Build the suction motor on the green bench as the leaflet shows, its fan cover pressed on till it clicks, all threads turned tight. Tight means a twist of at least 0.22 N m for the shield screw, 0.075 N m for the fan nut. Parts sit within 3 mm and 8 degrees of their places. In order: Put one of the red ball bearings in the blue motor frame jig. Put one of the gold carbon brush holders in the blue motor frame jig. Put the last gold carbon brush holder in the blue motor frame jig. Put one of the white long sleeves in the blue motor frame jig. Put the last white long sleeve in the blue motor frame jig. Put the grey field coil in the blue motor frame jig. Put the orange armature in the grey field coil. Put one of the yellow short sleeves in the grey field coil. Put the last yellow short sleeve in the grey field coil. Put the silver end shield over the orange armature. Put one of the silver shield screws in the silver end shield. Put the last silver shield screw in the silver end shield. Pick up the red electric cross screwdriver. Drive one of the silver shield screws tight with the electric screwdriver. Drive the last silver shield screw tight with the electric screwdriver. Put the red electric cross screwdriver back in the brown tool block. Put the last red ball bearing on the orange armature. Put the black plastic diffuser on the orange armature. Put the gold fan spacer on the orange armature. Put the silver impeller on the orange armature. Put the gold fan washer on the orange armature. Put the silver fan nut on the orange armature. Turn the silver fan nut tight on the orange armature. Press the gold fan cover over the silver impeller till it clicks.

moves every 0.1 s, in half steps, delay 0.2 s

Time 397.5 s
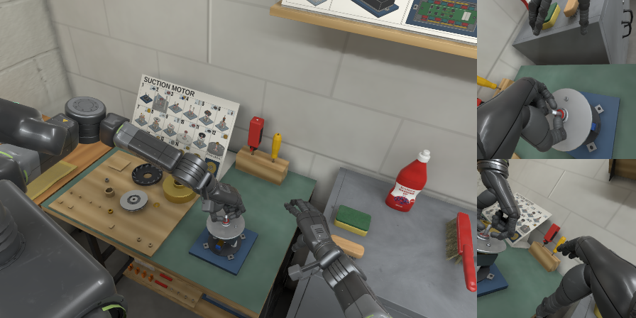C540 R547681399477576560484436575096t515488623i521606624m504606625r487607622l472604602e555619288 L502690409497600498406496467006t517469606i518439608m506456574r490460566l479461559e408626432

Lt500496499i500503499m500500498r500499498l500500498
Lt500499500i500499500m499500500r500499500l500500501
Lm500500501r500500501l500500501
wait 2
L497502499
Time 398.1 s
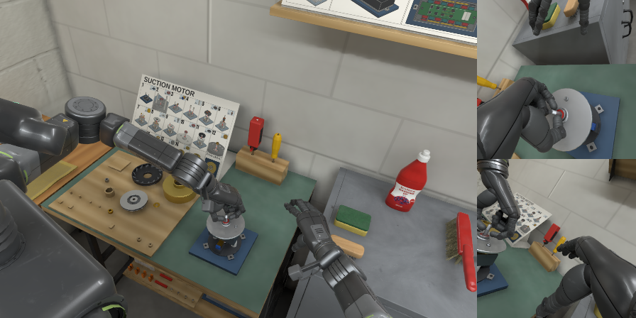C540 R547681399477576560484436575096t515488623i521606624m504606625r487607622l472604602e555619288 L502690409497600498406496467004t518466606i518439607m506457574r490459566l479461560e408626432

L497508499
L497512499
L498512501
hold
hold
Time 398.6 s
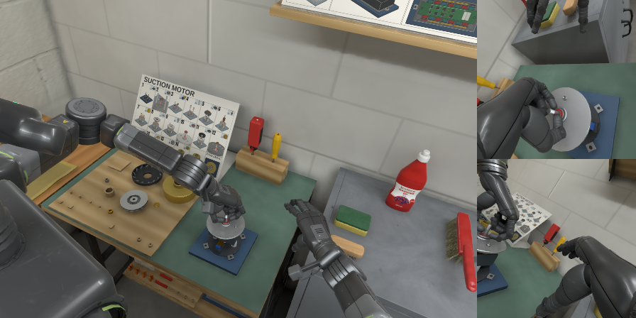C540 R547681399477576560484436575096t515488623i521606624m504606625r487607622l472604602e555619288 L502692409496600498406496467004t517467606i518439607m506456575r490459566l479461560e408627432

L497502499t500501501
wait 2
L496488500t500501502
L492474502
L479454516
